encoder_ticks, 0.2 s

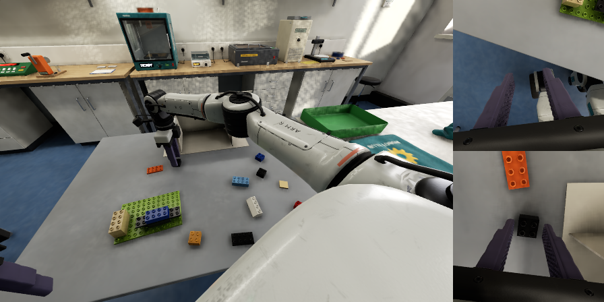R joints 88 11 -99 35 -84 83 -29, 639 -176 32, 0 0 -100, 80 -60 0, 45. L joints 121 49 -110 124 -71 82 -110, 361 189 152, 0 0 -100, 0 -100 0, 45. Torso joints 293. Base. Head -39 41. Camera 136 -53 490, 59 -47 -66, -63 -78 0
3049,2168,926,2445,1092,2995,1716,45,3425,2607,793,3455,1238,2984,793,45,293,0,0,2048,1606,2517

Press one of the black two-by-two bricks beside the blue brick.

3050,2171,927,2450,1092,2995,1714,5,3425,2607,793,3455,1238,2984,793,45,293,0,0,2048,1606,2517
